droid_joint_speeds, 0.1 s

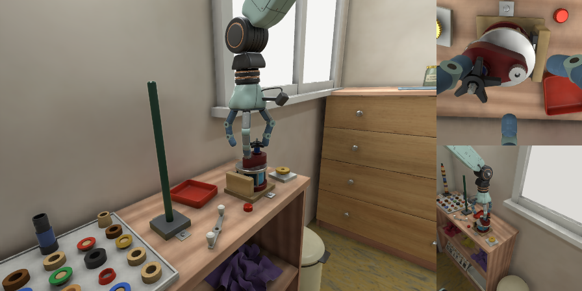R joints 24 23 100 6 48 -67, 435 -202 132, 0 0 -100, 77 64 0, 80, tips 0 -48 147, 42 24 147, -41 24 147. Torso joints 194. Base. Camera 302 324 289, 37 -89 -28, -93 -37 -5

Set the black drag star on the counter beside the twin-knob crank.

[0.11, -0.03, 0.04, 0.04, -0.01, 0.13, 0.44, 0.000, 0.000, 0.000, 0.000, 0.000, 0.000, 0.000, 0.000, 0.000, 0.000, 0.000, 0.000, 0.00]
